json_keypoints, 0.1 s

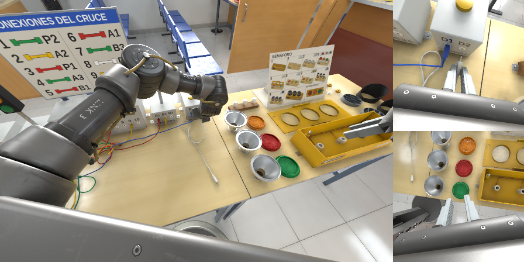R 441 -375 297, 30 30 -91, 71 -71 0, 26. L 656 77 65, 50 24 -83, 43 -90 0, 12. Base. Camera 126 11 612, 62 10 -78, 16 -99 0
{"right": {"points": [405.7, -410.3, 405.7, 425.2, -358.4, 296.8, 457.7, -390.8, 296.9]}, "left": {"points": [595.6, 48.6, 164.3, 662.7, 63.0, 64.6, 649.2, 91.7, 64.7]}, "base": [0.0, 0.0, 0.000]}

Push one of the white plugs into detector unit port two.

{"right": {"points": [405.1, -409.8, 406.0, 424.6, -357.9, 297.1, 457.2, -390.3, 297.2]}, "left": {"points": [597.5, 50.2, 160.5, 662.5, 69.6, 61.0, 654.0, 87.7, 61.0]}}
